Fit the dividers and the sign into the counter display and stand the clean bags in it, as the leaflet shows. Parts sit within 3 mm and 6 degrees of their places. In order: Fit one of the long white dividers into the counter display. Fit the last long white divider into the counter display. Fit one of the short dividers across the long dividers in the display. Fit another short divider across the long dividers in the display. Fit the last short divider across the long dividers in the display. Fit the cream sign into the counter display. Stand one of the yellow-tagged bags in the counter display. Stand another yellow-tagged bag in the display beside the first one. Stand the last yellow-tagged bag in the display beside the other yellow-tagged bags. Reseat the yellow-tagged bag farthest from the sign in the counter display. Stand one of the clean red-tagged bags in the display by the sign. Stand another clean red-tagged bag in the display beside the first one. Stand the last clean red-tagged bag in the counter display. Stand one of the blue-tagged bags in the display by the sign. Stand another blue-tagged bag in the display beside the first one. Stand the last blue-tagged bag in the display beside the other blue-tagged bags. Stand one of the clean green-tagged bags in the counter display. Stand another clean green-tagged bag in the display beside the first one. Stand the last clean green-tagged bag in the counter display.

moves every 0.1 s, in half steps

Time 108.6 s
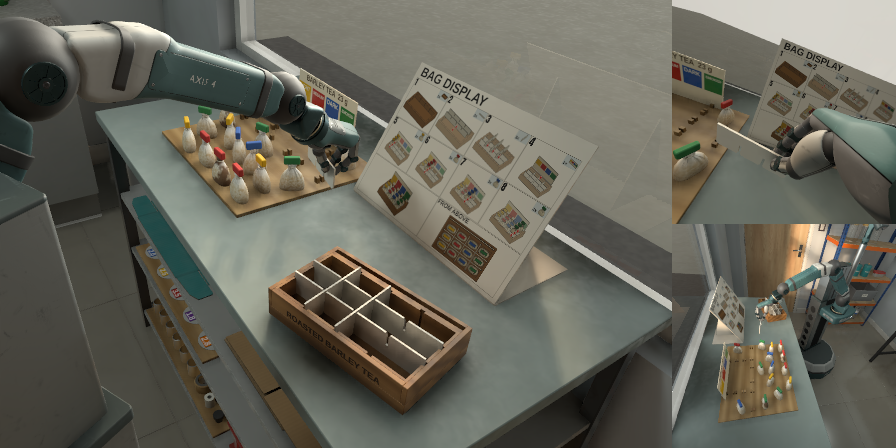C535 R501628474491593536593495537000t515539625i522553626m504554625e423552381

R503488447499508502500
R502494475
hold
hold
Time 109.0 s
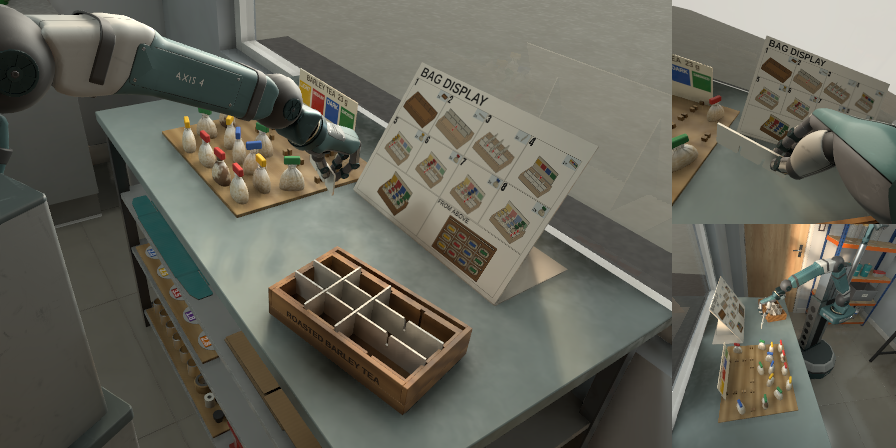C535 R501626467491593537594496533000t515539625i522553626m504554625e421549377

Rt501508498m500498500
hold
B503500495
B507500488
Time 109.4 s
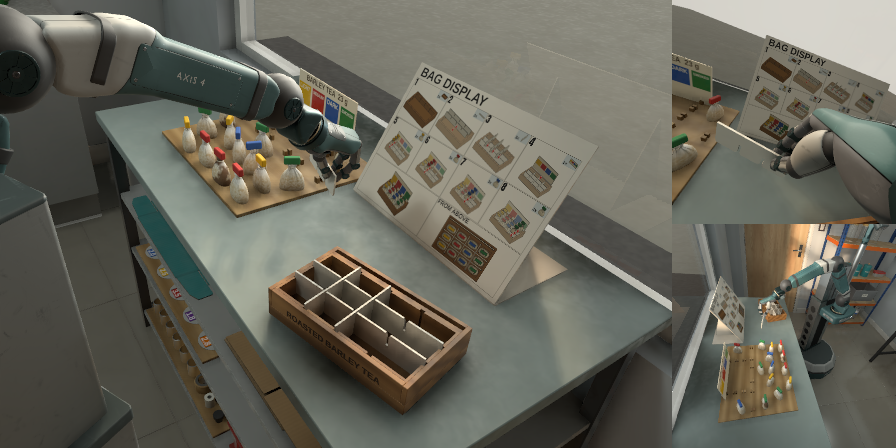C535 R502626467491593536594496533000t515539625i522553626m504554626e421549377

B513500478
R500500500 B518500470
R501500498 B523499461
B528499454
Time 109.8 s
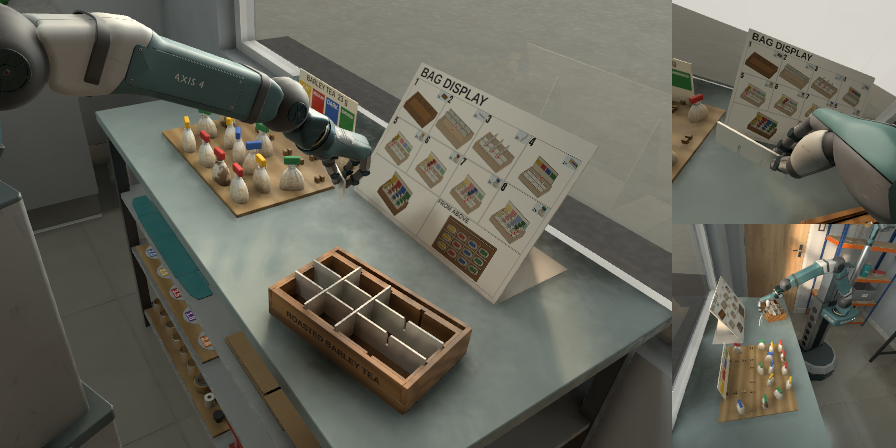C535 R507626461495593537597496524000t515539625i522553626m504554626e418549379

B532499447
B536498441
R501500498 B540498433
B543497429
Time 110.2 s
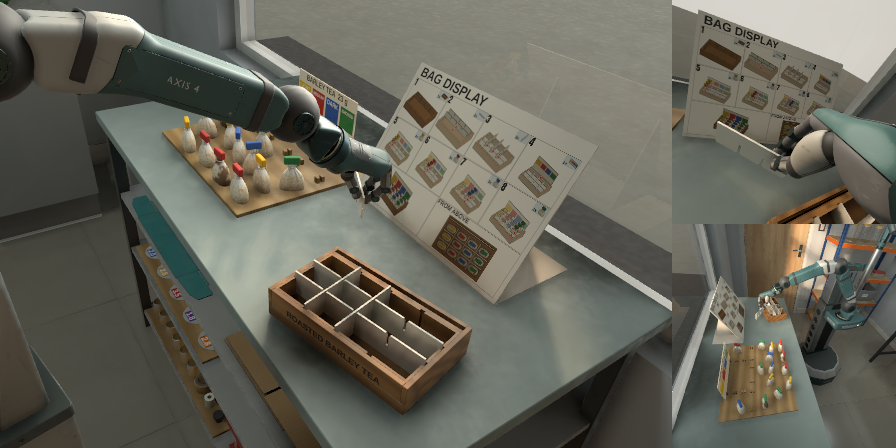C535 R515626449501593537600496507000t515539625i522553626m504554626e414549384

B545497424
B547496421
B548496419
B549496419
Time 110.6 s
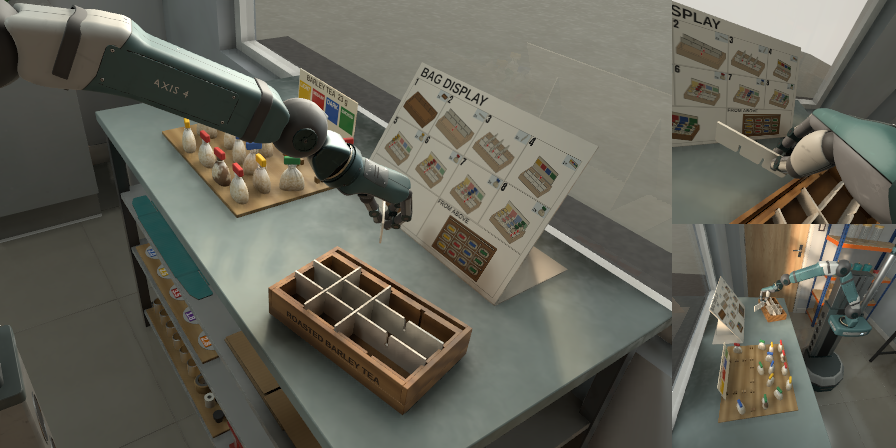C535 R522626433509593536599496486000t515539625i522553626m504554626e409549391

R503500499 B549496420
B549496419
B547496421
R500500500 B545496424
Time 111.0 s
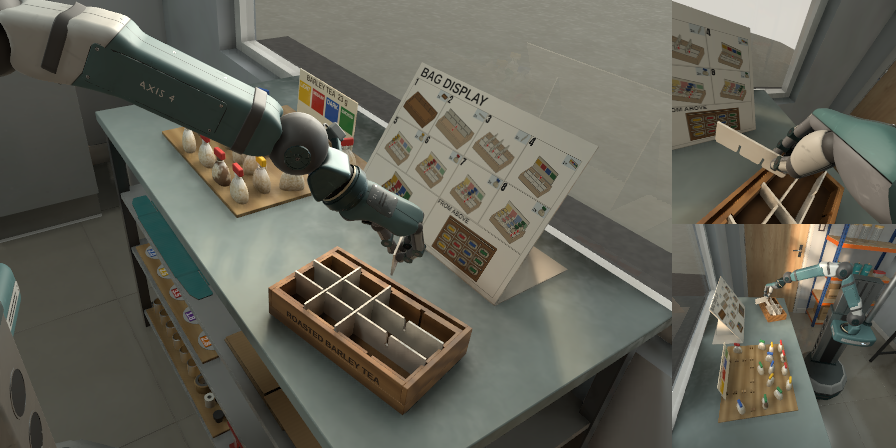C535 R526626410519593532591496460000t515539625i522553626m504554626e406549400

B544497428
B541497433
B537497437
R501500498 B534497443
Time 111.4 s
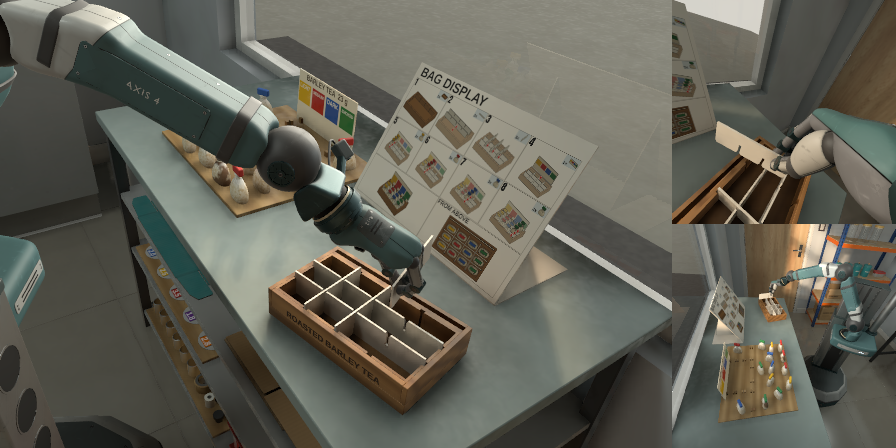C535 R525626393525593528581496441000t515539625i522553626m504554626e405549408

B530498452
B525498461
R498500499 B520499468
B515499476
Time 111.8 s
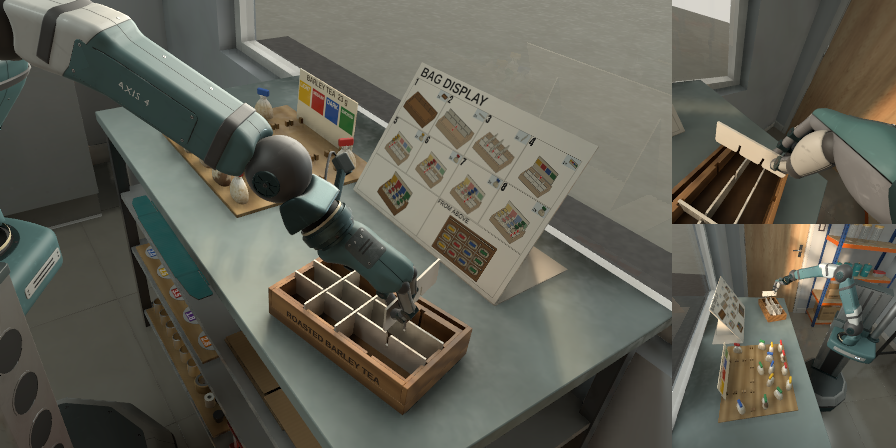C535 R522626383528593524573496432000t515539625i522553626m504554626e406549413

B509499483
R502500501
hold
R500500500
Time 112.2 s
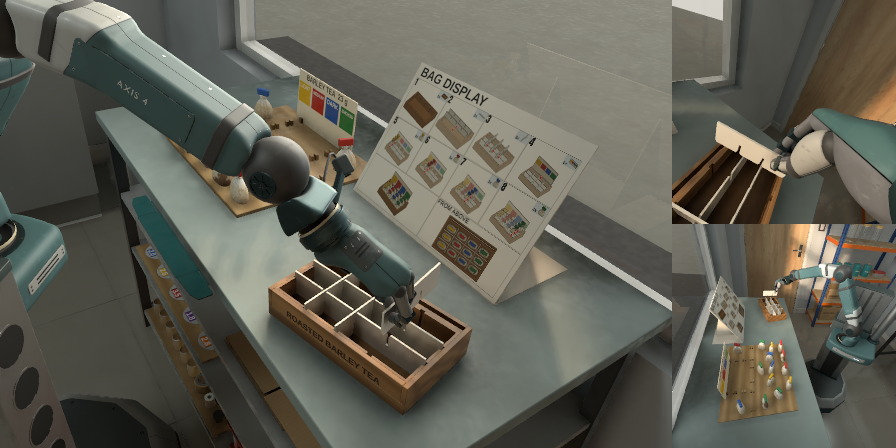C535 R522626382529593524571496430000t515539625i522553626m504554626e406549414

hold
Rt502508497m500497498
hold
hold
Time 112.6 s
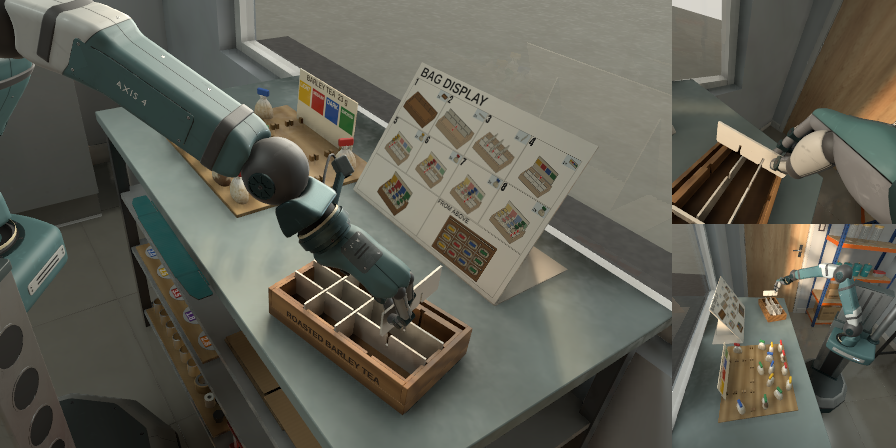C535 R522626381529593524571496430000t516539625i522553626m504554625e406549414

hold
R498510506
R494520510
R493524512502500501500
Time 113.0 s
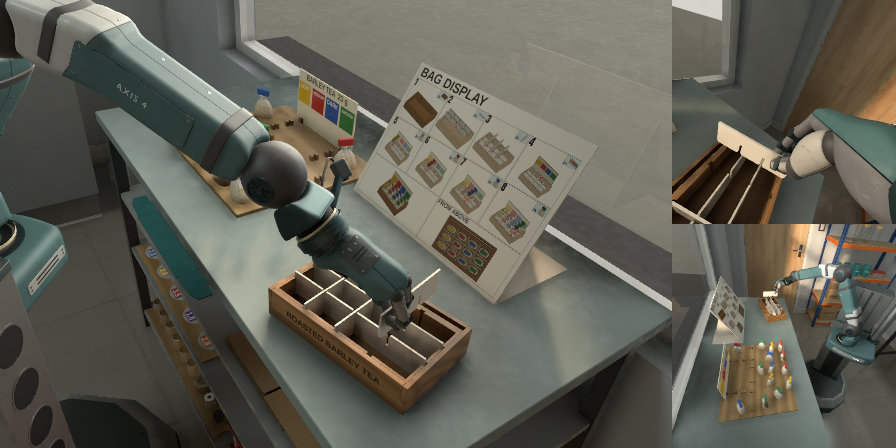C535 R521628382529593524571496430000t516539625i522553626m504553625e406549414

R494520510
R495512507
R498504504
hold
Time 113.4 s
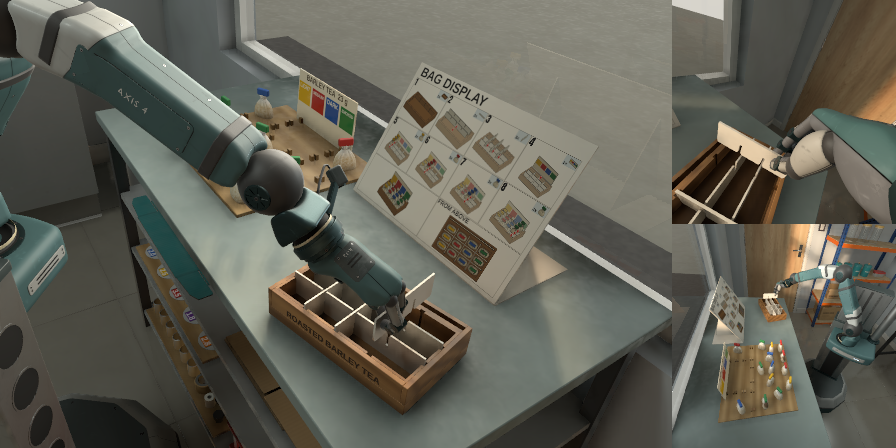C535 R520631383529593525571497430000t516539625i522553626m504553625e406549415

hold
hold
hold
R497512503497498497500
R496526505495496496500
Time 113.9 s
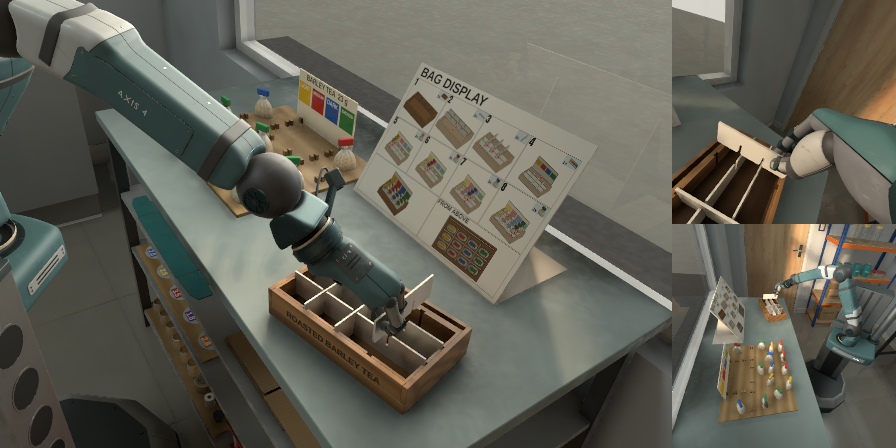C535 R520632383529593524571495430000t516539625i522553626m504553625e406549415

R495530507495496496500
R498530506
R499524502498498499500
R500520500
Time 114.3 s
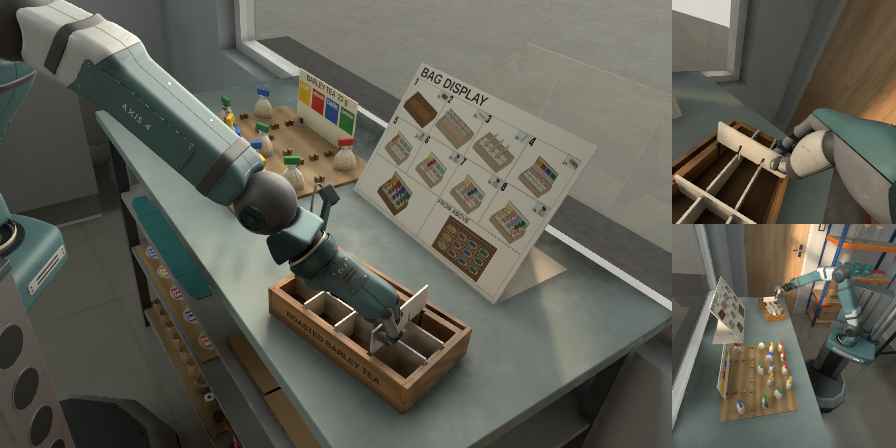C535 R520638384531593522573492432000t516539625i522553626m504553625e407550414

R498516499
R498512499
R497510501
R497510501
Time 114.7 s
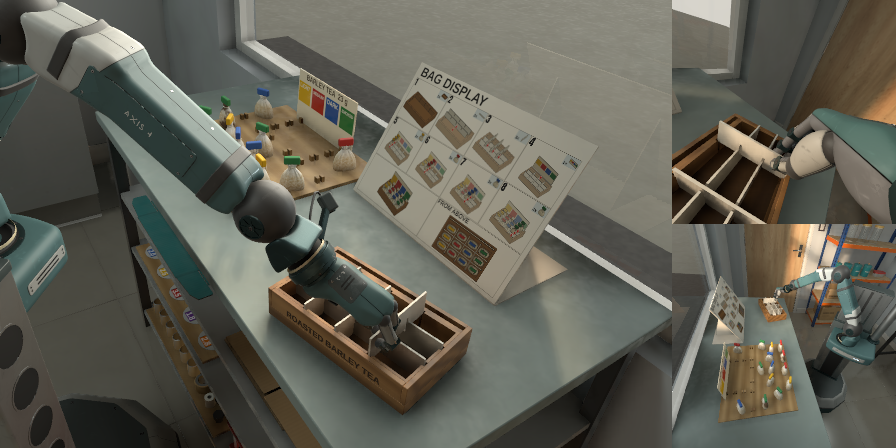C535 R519641384530593522573492432000t516539625i522553626m504553625e408551414

hold
hold
hold
R499502502
R498506504
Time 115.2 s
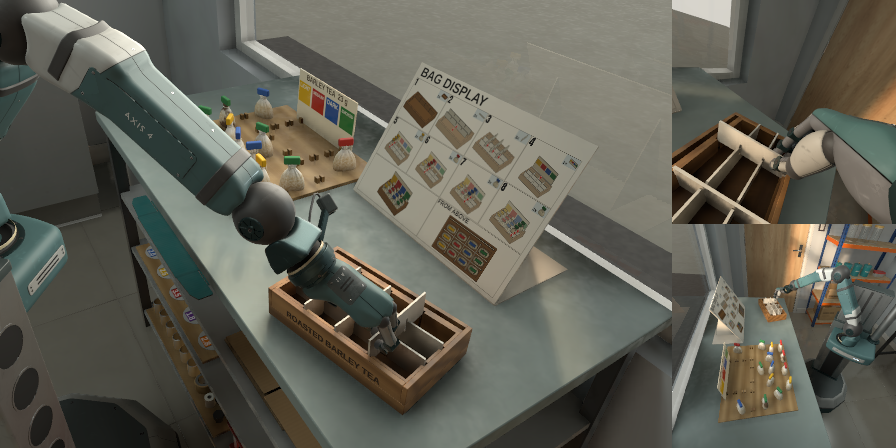C535 R519642384531593522573492432000t516539625i522553626m504553625e408551414

R498508504
R499508502
R500508500t500508498
R501508498
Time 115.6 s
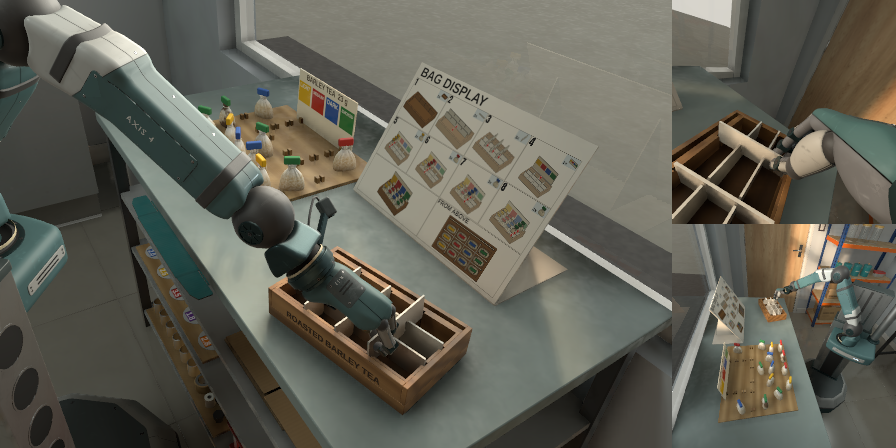C535 R519644385531593522573492432000t516539625i522553626m504553625e409551414

R503510499
R502512501
R500512500
R500510500
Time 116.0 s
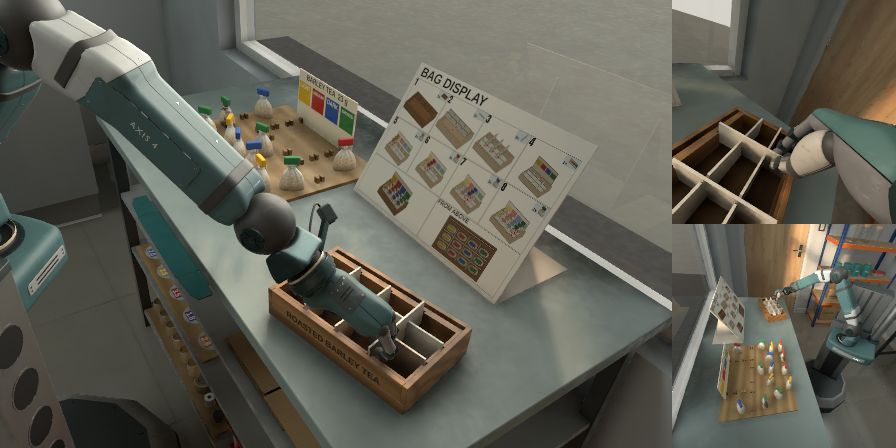C535 R519646385530593522573492432000t516539625i522553626m504553625e410552414

R500510500
R500510500
R500508500
R500508500
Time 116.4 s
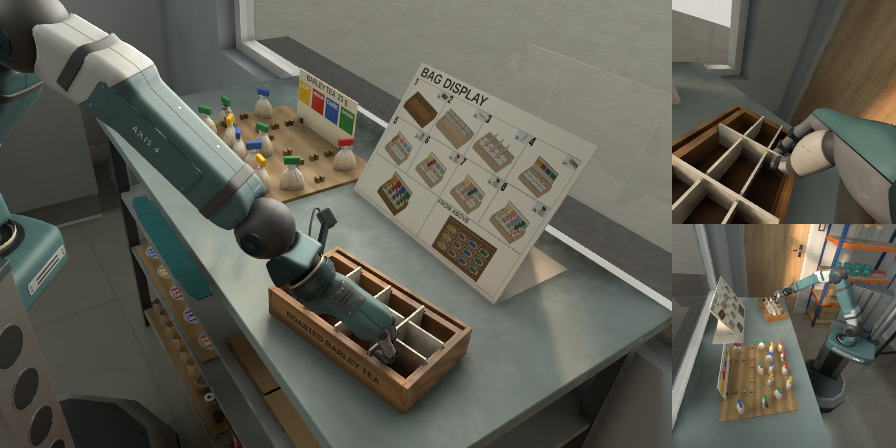C535 R519647385531593522573492432000t516539625i522553626m504553625e411553413

hold
hold
R500500500500500500500 B500500500
Rt500508497m501499500
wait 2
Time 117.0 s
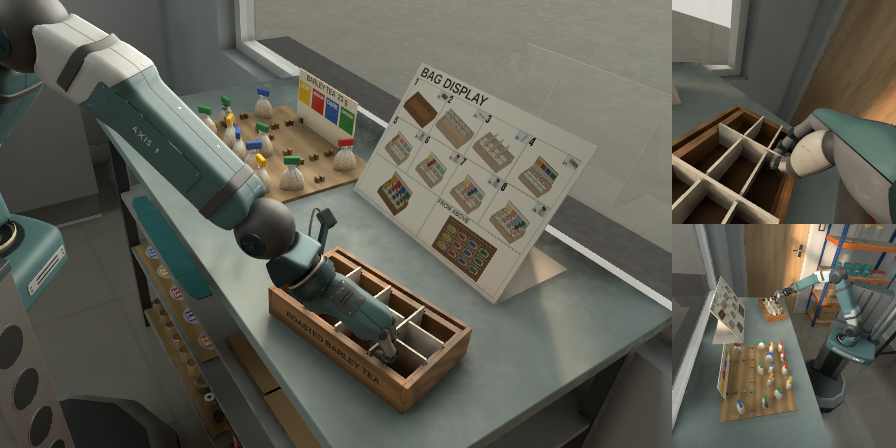C535 R519647385531593522573492432000t516539625i522553626m505554625e411553413

Rt500505499i499497499
Rt500501500i500499500m499500500
Rt500498500i500502500m499501500
Rt500496500i500504500m500504500
Rt500494500i500508500m500507500
Rt500493500i500508500m500510500
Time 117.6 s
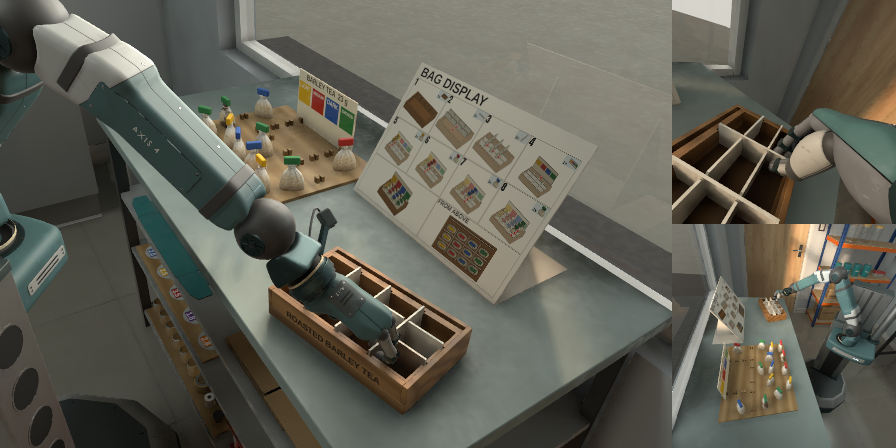C535 R519648385531593522573492432006t516536625i521557626m504557625e411553413

Rt500496500i500505500
Rm500503500
hold
hold
R500496500m500498500
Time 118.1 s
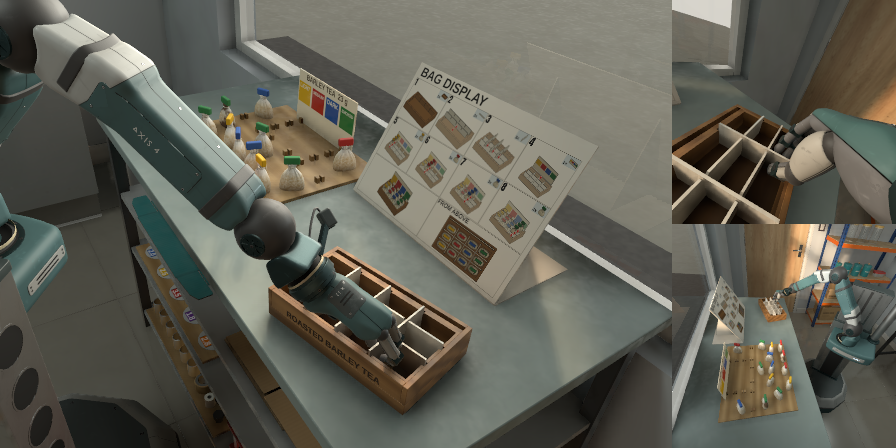C535 R519648385531593522573492432016t516531625i521562626m504563625e411553413

R499484502m500499500
R501470503t500499499i500501499m500501500
R506456507499496502500m500501500
R515450515495490502500i500501500
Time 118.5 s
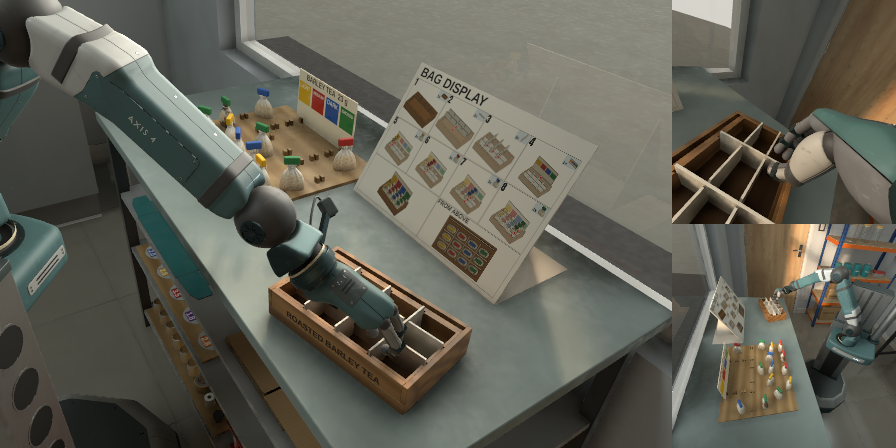C535 R520642385530593522574492433017t516531624i521563625m504563625e409551414

R533452529488482502500
R548458542484474502500
R552462548481472503500
R552460552481472503500
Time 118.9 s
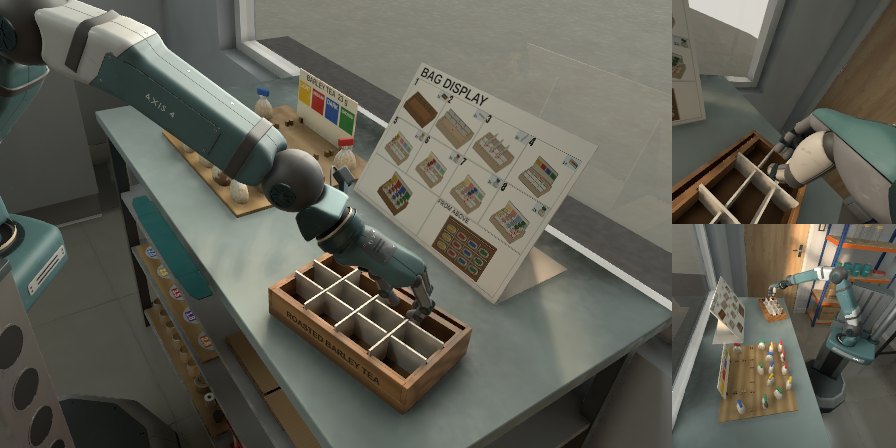C535 R528633393525595516584487447018t516530624i522563626m504563625e411552417

R551458554480472500500
R550460556480472500500
R550460558480472500500
R547460559480472500500
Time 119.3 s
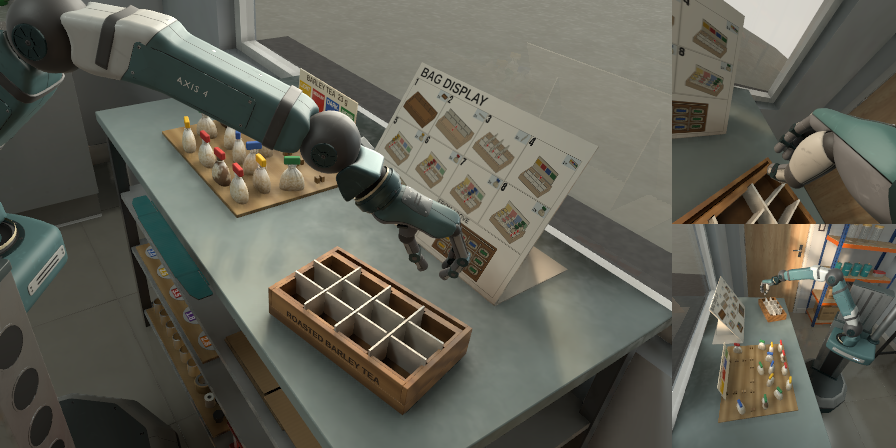C535 R539624404521598507593482469018t516530624i522563626m504563625e416556421

R545462558480472500500
R542466556483474499500
R530474543487482499500
R518482529492488499500
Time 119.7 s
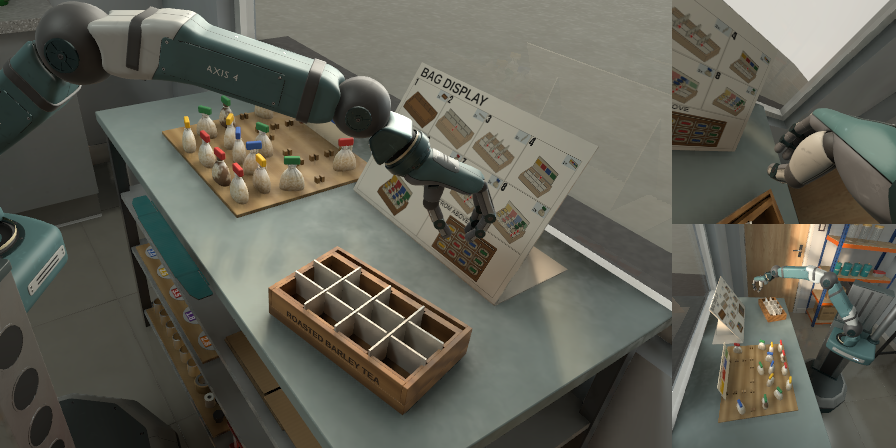C535 R547617414520598498597480489018t516530624i522563626m504563625e421560424

R509492515
hold
hold
hold
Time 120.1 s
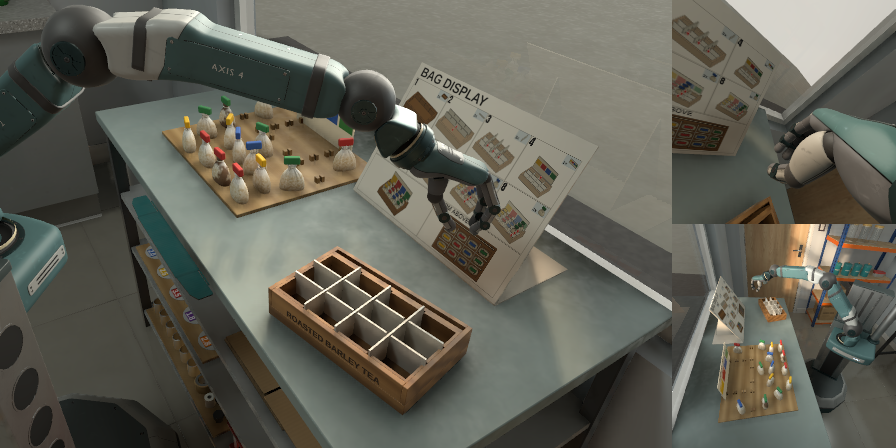C535 R549616416520598497597479491018t516530624i522563626m504563625e422561425

B499500502
B493500513
B484500530
R498498499 B476499545
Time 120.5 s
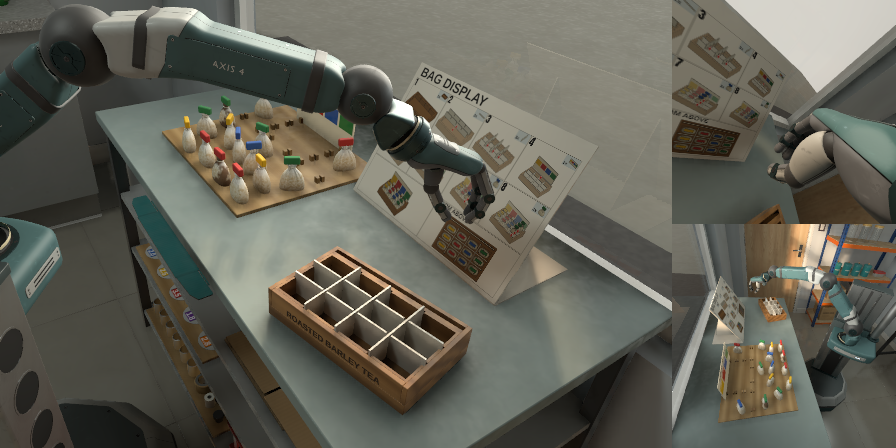C535 R548616425521598499598479498018t516530624i522563626m504563625e421561425

R500498500 B470499554
B468499557
R500502500 B470499554
B476499545
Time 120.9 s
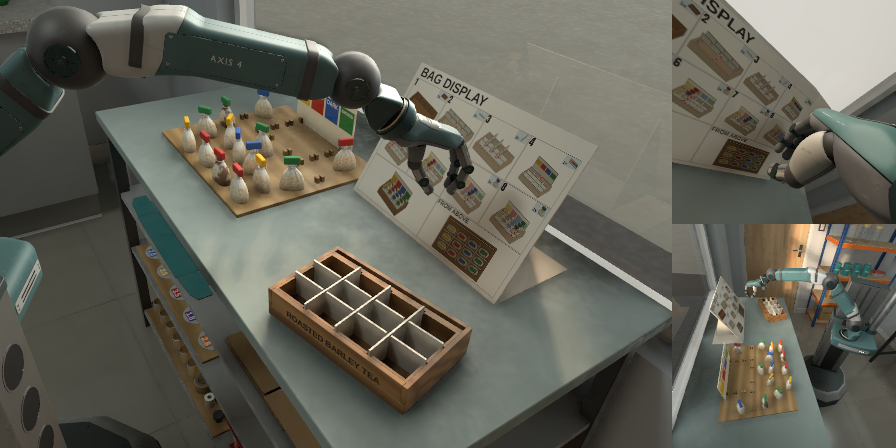C535 R544616442520598502597479513018t516530624i522563626m504563625e419561422

R499500502 B485500529
R500500500 B494500513
R501500498
hold
